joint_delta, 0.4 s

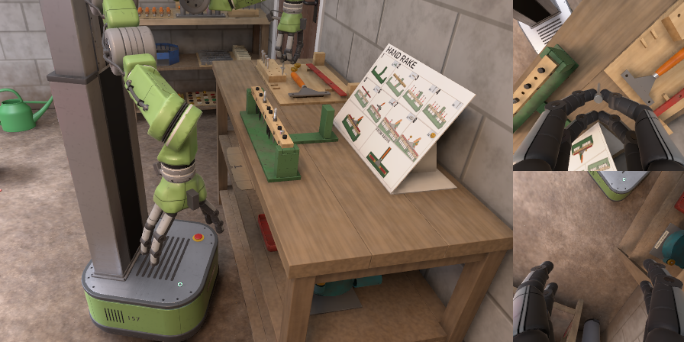R joints 55 -18 62 46 144 110 41, 308 -521 847, 0 0 -100, 67 74 0, 126, tips 18 -74 147, 18 74 147, -18 74 147, -18 -74 147. L joints 7 -31 84 57 53 -140 -68, 448 246 986, 0 1 -100, 42 91 1, 2, tips 18 9 146, 18 -9 146, -18 -6 146, -18 6 146. Torso joints 804. Base. Camera 516 -1111 1399, -10 84 -54, 99 14 4

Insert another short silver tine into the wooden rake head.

R500498503501498504498500i500500500m500500500 L354383542577508495651498t500495498i500507497m500505498r500494498 T498
